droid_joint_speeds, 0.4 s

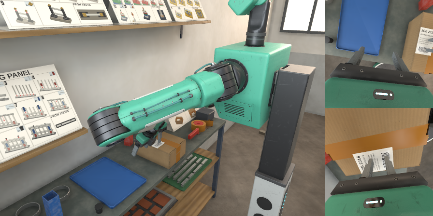R joints 46 5 -72 84 45 -94 -23, 507 80 926, 0 1 -100, -100 -4 -1, 32. L joints 65 67 -105 133 27 -67 87, 431 291 994, 44 3 -90, 5 -100 0, 80. Torso joints 834. Base. Camera -259 976 1619, 58 -72 -39, -78 -63 1

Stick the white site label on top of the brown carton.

[-0.01, 0.00, -0.01, -0.03, -0.01, 0.03, -0.02, 0.71, 0.00, 0.00, 0.00, -0.01, 0.00, 0.01, -0.01, 0.27, 0.000, 0.000, 0.000, 0.000]
